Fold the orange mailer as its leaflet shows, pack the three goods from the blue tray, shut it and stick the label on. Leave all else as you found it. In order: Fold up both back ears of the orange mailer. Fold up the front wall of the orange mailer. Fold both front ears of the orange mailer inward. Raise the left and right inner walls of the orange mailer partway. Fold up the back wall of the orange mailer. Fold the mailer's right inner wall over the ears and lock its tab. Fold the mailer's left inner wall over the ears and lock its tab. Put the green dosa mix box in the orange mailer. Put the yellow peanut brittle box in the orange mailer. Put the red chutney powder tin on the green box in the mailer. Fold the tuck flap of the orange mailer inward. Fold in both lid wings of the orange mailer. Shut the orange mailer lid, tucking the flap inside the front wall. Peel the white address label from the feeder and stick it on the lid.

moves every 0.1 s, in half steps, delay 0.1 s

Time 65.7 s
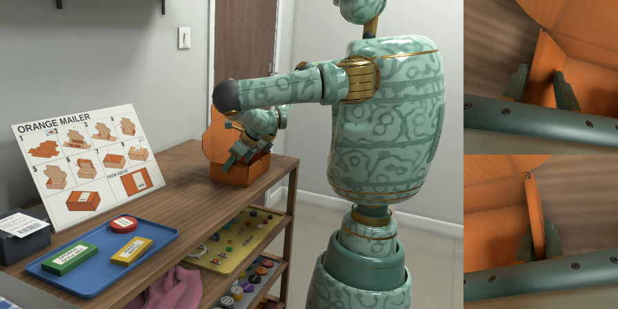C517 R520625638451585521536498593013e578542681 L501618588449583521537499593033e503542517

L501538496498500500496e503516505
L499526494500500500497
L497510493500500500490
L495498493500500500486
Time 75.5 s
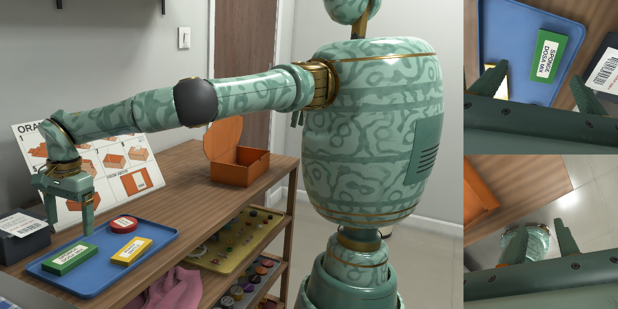C517 R568589645488599512568500573040e643516656 L420607453500600500409500542094e488531441

L500500498
hold
hold
hold
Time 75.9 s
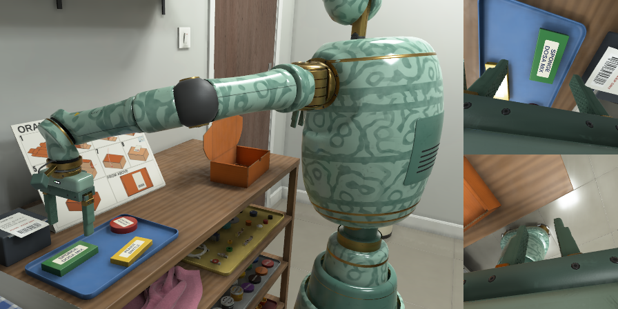C517 R568589645488599512568500573040e643516656 L420607453500600500409500542094e488531441

hold
hold
L495534507500500500497
L488570514
L486584516500500500497
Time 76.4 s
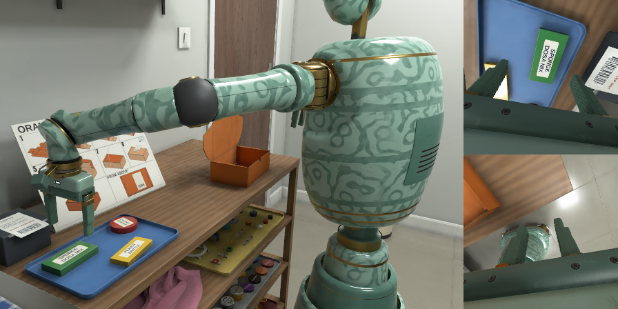C517 R568589645488599512568500573040e643516656 L420609453500600500409500542091e487532442

L490574513
L497562506500500500497
L500550502
L500530500500500500497
